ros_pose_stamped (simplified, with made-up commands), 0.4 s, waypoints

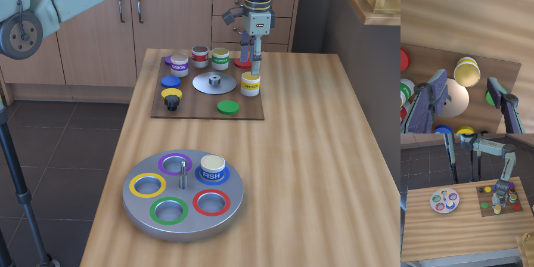R 805 23 99, 0 0 -100, -3 -100 0, 63. Camera 478 -1016 659, 15 79 -59, 98 -17 1
pose: {position: {x: 0.8050, y: 0.0233, z: 0.0994}, orientation: {x: 1.000, y: -0.014, z: -0.002, w: 0.001}}
gripper: {position: 0.0627}

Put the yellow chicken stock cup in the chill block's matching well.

pose: {position: {x: 0.8047, y: 0.0237, z: 0.0582}, orientation: {x: 1.000, y: -0.013, z: 0.000, w: 0.000}}
gripper: {position: 0.0635}
